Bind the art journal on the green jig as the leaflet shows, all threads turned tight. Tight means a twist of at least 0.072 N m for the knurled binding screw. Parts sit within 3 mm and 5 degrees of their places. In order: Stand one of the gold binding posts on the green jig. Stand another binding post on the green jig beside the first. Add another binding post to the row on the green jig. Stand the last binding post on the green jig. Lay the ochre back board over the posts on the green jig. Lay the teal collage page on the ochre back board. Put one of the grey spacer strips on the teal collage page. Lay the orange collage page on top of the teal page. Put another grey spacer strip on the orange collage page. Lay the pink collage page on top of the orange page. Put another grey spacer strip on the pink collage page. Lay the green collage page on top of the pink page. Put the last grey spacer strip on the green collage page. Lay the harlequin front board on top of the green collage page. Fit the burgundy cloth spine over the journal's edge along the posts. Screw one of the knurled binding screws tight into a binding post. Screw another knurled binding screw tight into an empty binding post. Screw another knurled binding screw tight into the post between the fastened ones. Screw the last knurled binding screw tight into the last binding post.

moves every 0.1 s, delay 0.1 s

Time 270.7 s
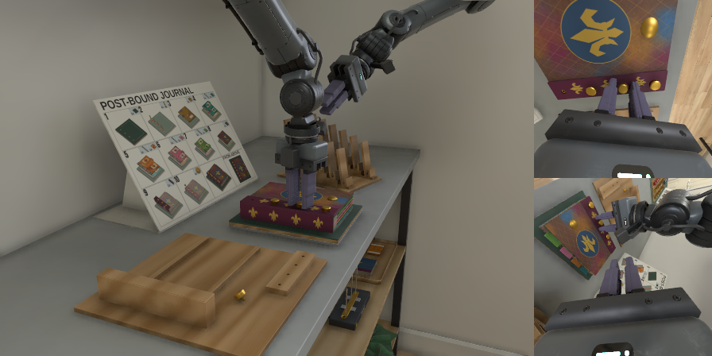C517 R528536512441554440465416459013e633471584 L514580478500600500583500444024e483469425

L500500500500442500500
L500500500500442500500e503513493
L500500500500442500500
L500500501500443500500
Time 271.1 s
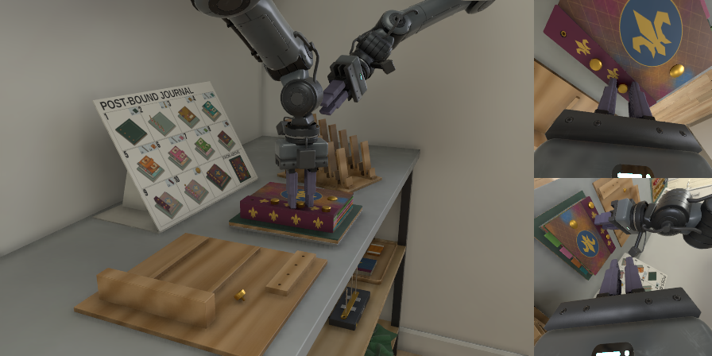C517 R528536512441554440465416459013e633471584 L514580478500600500595500530024e484477420

L501501500499443500500
L500500500499442500500
L500500500500442500500e504510494
L500500500500442501500e500501499
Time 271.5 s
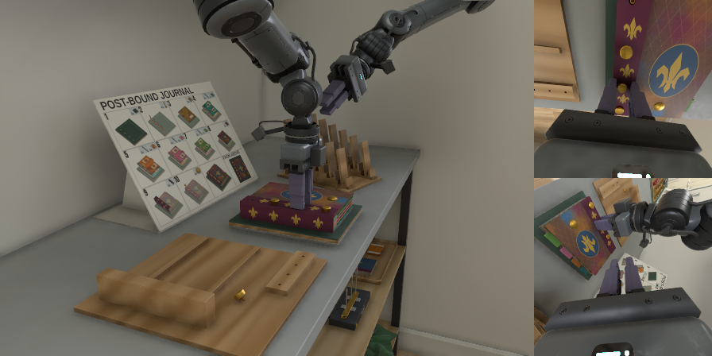C517 R528536512441554440465416459013e633471584 L514580478500600500537500593024e487484416

L500500500500442501500e500501500
L500500500500442500500e499499500
L500500499500442500500e500500499
L500500500500442500500e500500500
